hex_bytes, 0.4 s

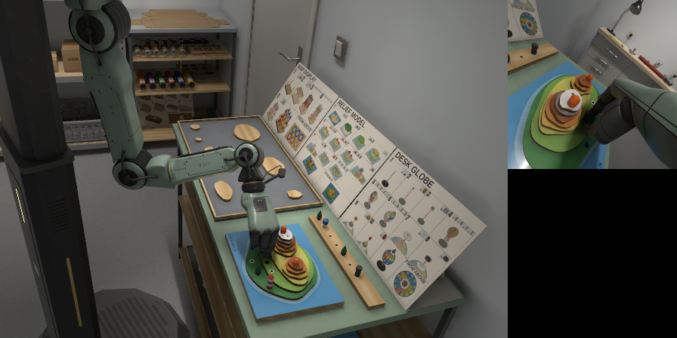R 98 844 917, 1 100 -5, 29 -5 -96, 4, tips 20 39 149, 22 70 150, 8 54 76, -14 51 68. Base. Camera 904, 5 54 84, 100 -8 0

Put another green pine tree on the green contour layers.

800800800800800800F2C7F57E08027FE82A805800800800800800800800800800
